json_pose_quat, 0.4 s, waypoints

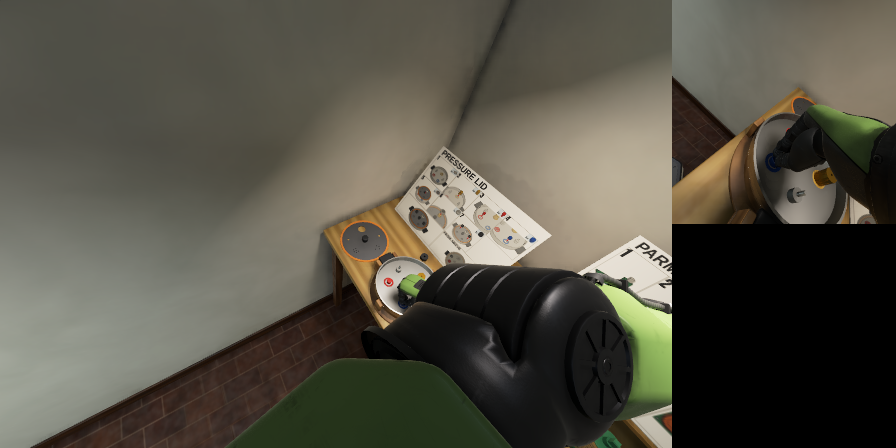R 194 -373 74, 1 0 -100, 100 5 1, 0, tips 15 42 125, 24 51 126, 6 52 126, -10 40 66. Base. Head -37 54. Camera 108 -45 842, 46 -35 -81, -61 -80 0
{"arm": {"position": [0.194, -0.373, 0.074], "rotation": [0.003, 0.690, 0.724, 0.003], "gripper": 0.000, "thumb": [0.015, 0.042, 0.125], "index": [0.024, 0.051, 0.126], "middle": [0.006, 0.052, 0.126], "ring": [-0.010, 0.040, 0.066]}, "base": [0.000, 0.000, 0.000], "head": [-0.650, 0.950]}

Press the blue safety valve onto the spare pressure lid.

{"arm": {"position": [0.194, -0.371, 0.069], "rotation": [0.002, 0.711, 0.703, -0.001], "thumb": [0.016, 0.058, 0.119], "index": [0.021, 0.043, 0.123], "middle": [0.006, 0.047, 0.122], "ring": [-0.010, 0.040, 0.061]}}
